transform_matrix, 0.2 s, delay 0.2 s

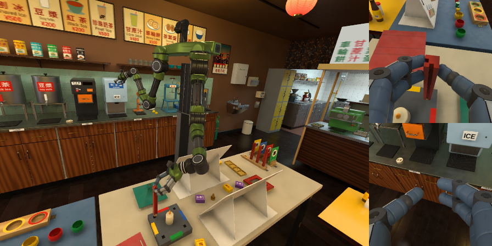R 269 -682 571, 9 -83 -56, -99 -11 0, 19, tips 0 -19 145, 12 17 146, -12 18 147. L 620 474 199, 85 -16 -51, -20 -98 -2, 12, tips 0 16 145, 12 -14 147, -12 -14 146. Base. Camera 974 948 722, -70 -65 -31, -69 72 7
right matrix: 0.059 -0.994 0.093 0.269 -0.554 -0.110 -0.826 -0.682 0.831 -0.003 -0.557 0.571; gripper: 0.019; thumb: 0.000 -0.019 0.145; index: 0.012 0.017 0.146; middle: -0.012 0.018 0.147
left matrix: 0.492 -0.201 0.847 0.620 -0.117 -0.979 -0.164 0.474 0.862 -0.018 -0.506 0.199; gripper: 0.012; thumb: 0.000 0.016 0.145; index: 0.012 -0.014 0.147; middle: -0.012 -0.014 0.146
base: 0.000 0.000 0.000

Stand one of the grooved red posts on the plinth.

right matrix: 0.061 -0.994 0.094 0.269 -0.554 -0.112 -0.825 -0.681 0.831 -0.002 -0.557 0.571; gripper: 0.020; index: 0.012 0.018 0.146; middle: -0.012 0.018 0.146
left matrix: 0.492 -0.210 0.845 0.623 -0.122 -0.978 -0.172 0.473 0.862 -0.018 -0.506 0.191; gripper: 0.001; thumb: 0.000 0.000 0.138; index: 0.012 -0.001 0.141; middle: -0.012 0.001 0.140
